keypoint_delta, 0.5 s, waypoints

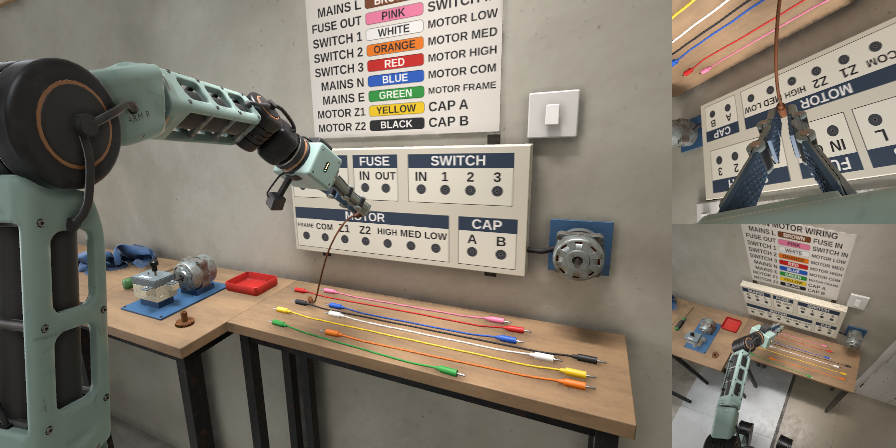R 32 163 817, 56 60 57, -70 -1 71, 11. Base. Camera 412, -1 23 97, 100 6 0

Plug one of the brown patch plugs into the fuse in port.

R517465562455508534464508511 B500500500
